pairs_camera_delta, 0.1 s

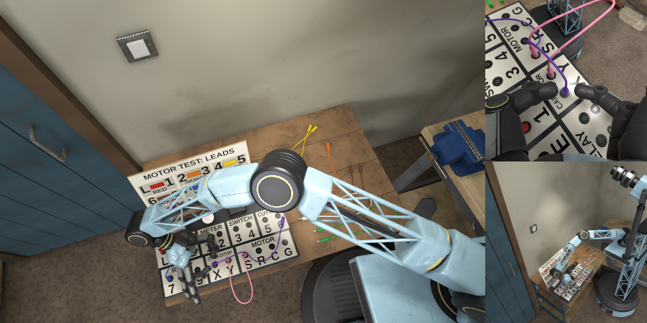R -104 345 1020, 70 53 48, -39 84 -37, 23, tips 0 -24 158, 30 124 158, 0 22 160, -30 124 158. Camera 1172, -6 -42 -91

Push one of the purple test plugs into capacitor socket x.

position x=-27 y=-32 z=-17 rotation rx=-0.1 ry=+0.2 rz=-0.2 grip=-1 thumb thumb_x=+0 thumb_y=+0 thumb_z=+0 index index_x=+0 index_y=+1 index_z=-1 middle middle_x=+0 middle_y=+0 middle_z=+0 ring ring_x=+0 ring_y=+1 ring_z=-1
